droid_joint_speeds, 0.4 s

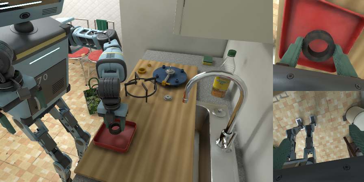R joints 5 133 31 127 132 -76 48, 334 -274 265, 0 0 -100, 0 -100 0, 110. L joints 115 -6 -104 60 -76 82 -13, 520 -75 89, 0 1 -100, 98 21 0, 56. Torso joints 473. Base. Camera 819 -488 669, -34 71 -62, 91 41 -2

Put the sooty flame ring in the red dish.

[0.00, 0.00, 0.00, 0.00, 0.00, 0.00, 0.00, 0.00, -0.10, -0.04, -0.05, -0.05, -0.06, -0.08, -0.01, 0.58, 0.000, 0.000, 0.000, 0.000]
